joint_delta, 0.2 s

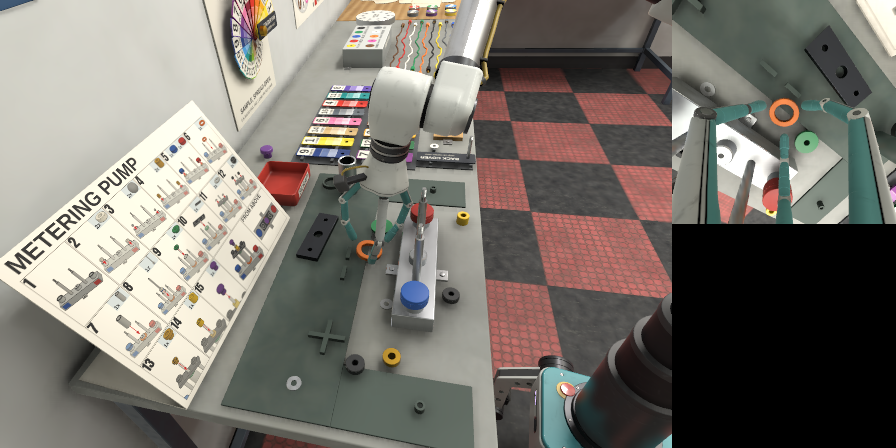R joints 119 12 -124 110 97 -56 161, 561 50 23, 15 2 -99, 34 -94 3, 62, tips 0 -38 200, 32 18 200, -32 19 199. Torso joints 308. Base. Camera 396 558 550, 31 -68 -66, -93 -36 -7

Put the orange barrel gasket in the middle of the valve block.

R490496491498481509511501i500500500m500500500 B500500500
